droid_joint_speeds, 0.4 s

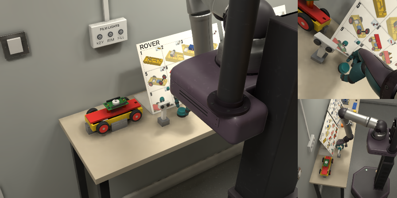R joints 16 88 -7 102 -21 -48 5, 442 -108 33, 0 0 -100, 100 0 0, 31, tips 15 15 125, 15 77 125, 6 43 74, -10 40 66, -22 40 59. Torso joints 935. Base. Camera -474 589 884, 71 -41 -57, -51 -86 -1

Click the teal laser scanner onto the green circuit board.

[0.00, 0.01, 0.00, -0.01, 0.00, 0.00, 0.00, 0.68, 0.001, 0.010, 0.000, 0.000, -0.007, 0.000, 0.000, 0.000, 0.000, 0.000, 0.000, 0.000, 0.000, 0.000, 0.000, 0.000, 0.000, 0.000, 0.000]
